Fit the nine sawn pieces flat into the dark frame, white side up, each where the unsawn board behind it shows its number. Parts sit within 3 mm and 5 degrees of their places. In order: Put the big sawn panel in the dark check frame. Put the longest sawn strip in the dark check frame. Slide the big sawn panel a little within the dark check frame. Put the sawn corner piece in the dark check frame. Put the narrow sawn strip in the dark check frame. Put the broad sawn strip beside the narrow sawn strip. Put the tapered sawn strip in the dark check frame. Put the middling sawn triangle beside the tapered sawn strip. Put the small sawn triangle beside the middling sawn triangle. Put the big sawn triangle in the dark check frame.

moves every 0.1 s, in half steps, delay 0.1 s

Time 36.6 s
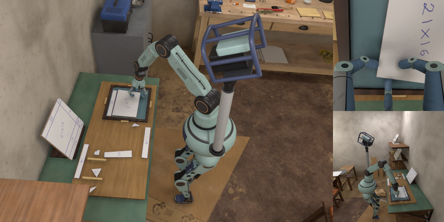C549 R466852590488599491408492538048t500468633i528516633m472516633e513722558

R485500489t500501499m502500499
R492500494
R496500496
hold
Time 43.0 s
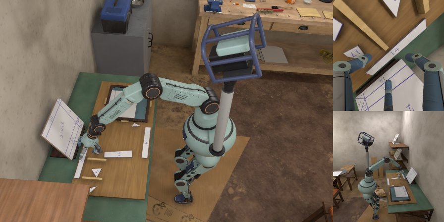C549 R403840464461591490412459474083t500451646i543525647m457525647e495732491

R514490507522456493500t500511489i488493487m511494487
R520496509528438489500t500512492i490494491m511494491
R522498511529426487500i490494494m510495494
R525502513527420485500t500505497i497498498m503498498
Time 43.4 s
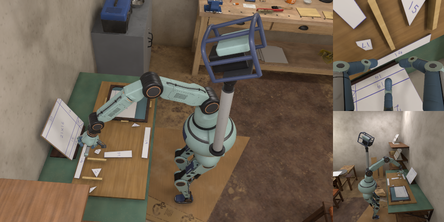C549 R406838466469595492424470443048t500468635i528516634m472516635e495731491

R527502515525418483500t500502499i496498499m505498499
R525504515521416483500t500502499m503498500
R525506513519418481500t500494502m503498499
R524512511515422481500t500501499i494496498m506496498
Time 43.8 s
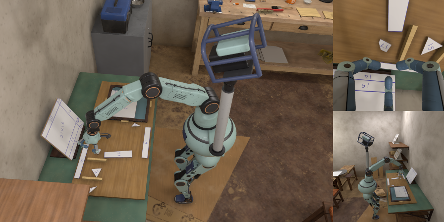C549 R412838469484599495470491405036t500473633i522513632m478513633e494733492

R520514509511428483500t500503499i499499500m502499500
R514516509507446488500t500507497i497498498m503498498
R510518506504466492500t500503500i502501501m498502501
R506512502502484496500
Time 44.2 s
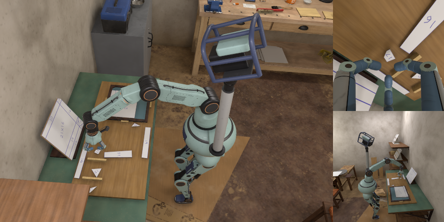C549 R417841471498600499520500402029t500475632i519511631m482510631e492738491

R502504502500496498500
hold
R500500500500500500500
R500504498
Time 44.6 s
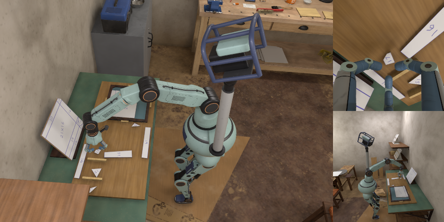C549 R418843471500600500528500404031t500476632i521512632m480512632e491739491

R500522500
R500540502500502500500
R500544502
R500540500
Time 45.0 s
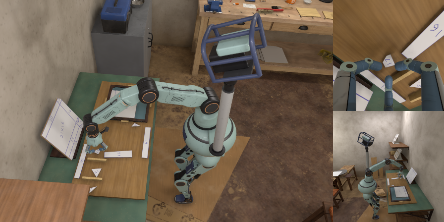C549 R418849471500600500527500404031t500476632i521512632m480512632e490743491

R500528500
R500516500
R500506500
R500502500
